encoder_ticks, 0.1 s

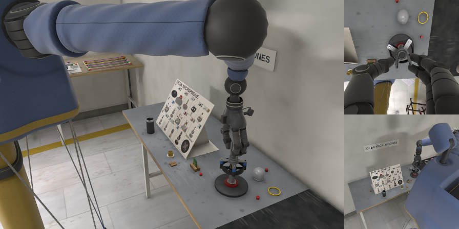R joints 104 66 -124 112 -69 -5 -121, 632 -497 192, 1 -4 -100, -26 -97 3, 36, tips 0 -30 177, 15 29 178, -15 28 178. Torso joints 871. Base. Camera -54 -1106 797, 49 74 -45, 82 -57 -3
3227,2798,636,3323,1261,1991,672,36,0,-30,177,15,29,178,-15,28,178,871,0,0,2048

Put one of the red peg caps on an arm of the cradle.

3254,2806,653,3336,1223,2010,679,36,0,-30,177,15,29,178,-15,28,178,871,0,0,2048
